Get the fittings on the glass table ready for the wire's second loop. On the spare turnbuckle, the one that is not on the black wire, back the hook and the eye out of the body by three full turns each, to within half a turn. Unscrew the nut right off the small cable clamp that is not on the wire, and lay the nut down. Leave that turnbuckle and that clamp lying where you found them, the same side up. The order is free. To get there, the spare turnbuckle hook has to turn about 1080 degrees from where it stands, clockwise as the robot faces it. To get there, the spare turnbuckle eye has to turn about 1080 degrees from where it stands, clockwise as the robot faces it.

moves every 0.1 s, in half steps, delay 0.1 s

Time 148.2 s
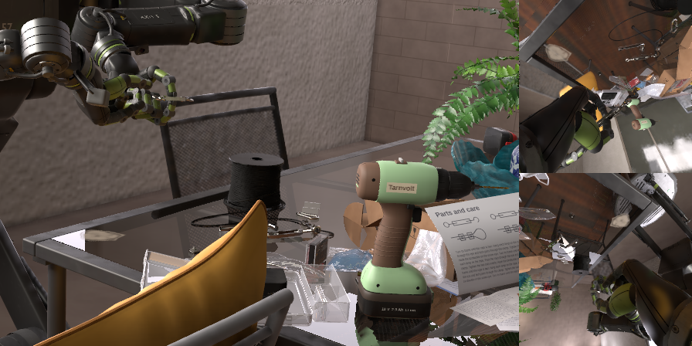C514 R457560595567494574470589535013t515527624i515567626m506544574r490540566l479539560e362556558 L469563610581497442505401512000t519465607i520448609m506455562r490457556l478459551e487535684

R519508517
R516508516
R514508513
R513506511
R511506508
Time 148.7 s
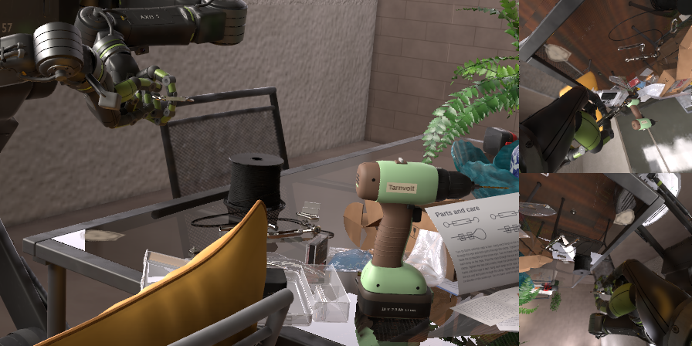C514 R461561600567494574470589535013t515527624i515567626m506544574r490540566l479539560e364557559 L469563610581497442505401512000t519465607i520448609m506455562r490457556l478459551e487535684

hold
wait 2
Rt500505500i501493500
hold
Rt500505500i501493500
Rt500505500i501493500
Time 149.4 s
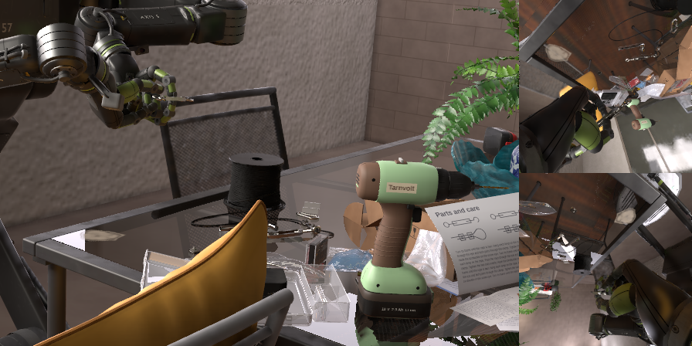C514 R461561600567494574470589535006t515531625i516561626m506544574r490540566l479539560e365557559 L469563610581497442505401512000t519465607i520448609m506455562r490457556l478459551e487535684

Rt499505500i500493500
Rt500505500i501493499
Rt500505500i501494499
Rt500505500
Rt500501499
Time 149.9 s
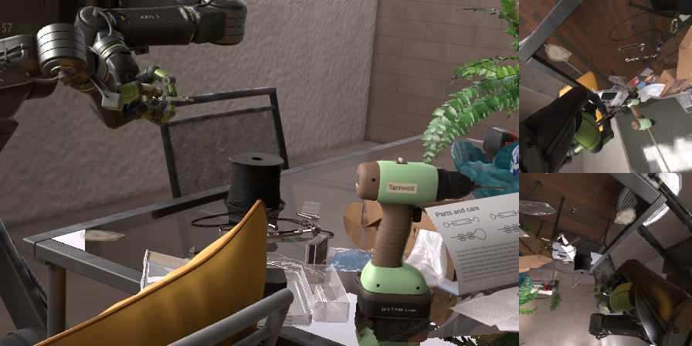C514 R461561600567494574470589535000t515537625i517552626m506544574r490540566l479539560e365557559 L469563610581497442505401512000t519465607i520448609m506455562r490457556l478459551e487535684

R504502500t501505498i501494498m500500499r500500499l500501499
Rt501509496i501490496m500500497r500500497l500500498
Rt501512496i501489495l501500497
Rm500500497r500500497l501501497
Ri502490496m500500497r500500497l501501497
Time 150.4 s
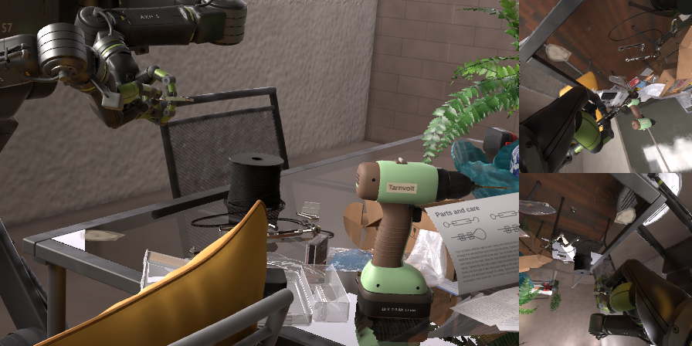C514 R461561600567494574470589535000t515539624i517550625m506544572r490540563l479539557e365557559 L469563610581497442505401512000t519465607i520448609m506455562r490457556l478459551e487535684

Rm500500497r500500497
Rm500500497r500500497l500500498
R505504497496500493500
R505504497489496483500t502510497m500500497r500501497l500500498
R504504495476492465500
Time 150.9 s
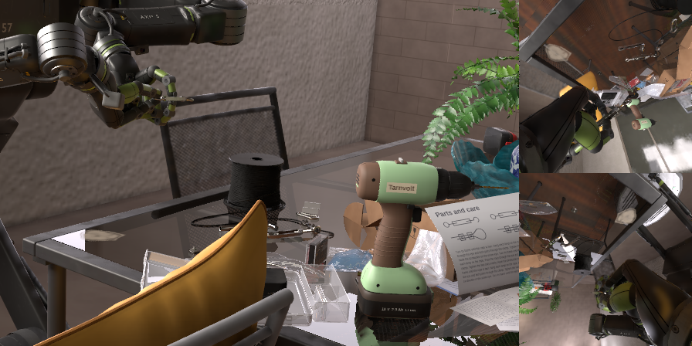C514 R461561600567493574473591533000t515539624i517550625m506544568r490540559l479540554e364557559 L469563610581497442505401512000t519465607i520448609m506455562r490457556l478459551e487535684

R506504494460486444500
R509504495450482429500m500500497r500501498l500501498
R511502494445482420500
R508502493444482419500e454516503
R508502493443480420500m500501499r499502499l500501499
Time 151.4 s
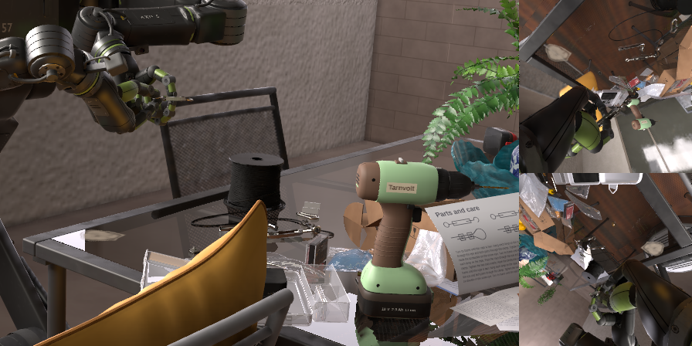C514 R462561600549491587529595493000t515539624i517550625m506544563r490542556l478541551e358562560 L469563610581497442505401512000t519465607i520448609m506455562r490457556l478459551e487535684

R509500495443480420500
R509498495444480419500
R507498496444482419500
R507498496443482420500
R505496497443480420500
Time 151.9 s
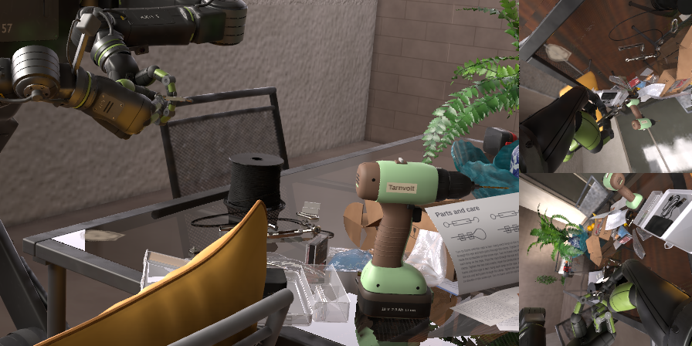C514 R462561600531510594588536467000t515540624i517550625m506545563r490543556l478542550e355572567 L469563610581497442505401512000t519465607i520448609m506455562r490457556l478459551e487535684

R505498497443480420500
R505498497444480419500
R504498498444480419500
R503500501443480420500
R501500502443480420500
